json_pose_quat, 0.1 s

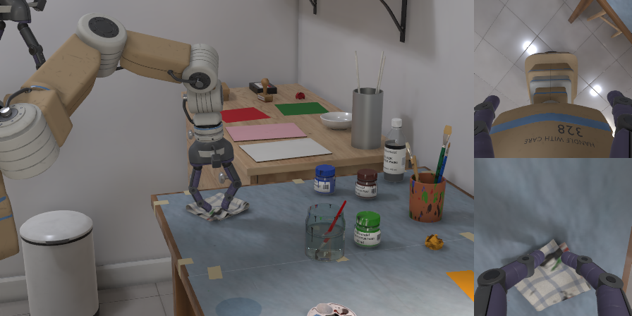R 497 -342 797, 7 -4 -100, -62 78 -7, 19, tips 0 -18 146, 0 17 147. L 283 -24 1089, 0 0 -100, 0 -100 0, 126, tips 0 75 146, 0 -74 147. Camera -699 -1101 1359, 82 48 -31, 50 -86 -1
{"right": {"position": [0.497, -0.342, 0.797], "rotation": [0.027, -0.329, 0.943, -0.029], "gripper": 0.019, "thumb": [0.000, -0.018, 0.146], "index": [0.000, 0.017, 0.147]}, "left": {"position": [0.283, -0.024, 1.089], "rotation": [0.001, -1.000, 0.000, 0.001], "gripper": 0.126, "thumb": [0.000, 0.075, 0.146], "index": [0.000, -0.074, 0.147]}}

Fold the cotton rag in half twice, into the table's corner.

{"right": {"position": [0.497, -0.341, 0.787], "rotation": [0.013, -0.337, 0.941, -0.039], "index": [0.000, 0.018, 0.147]}}
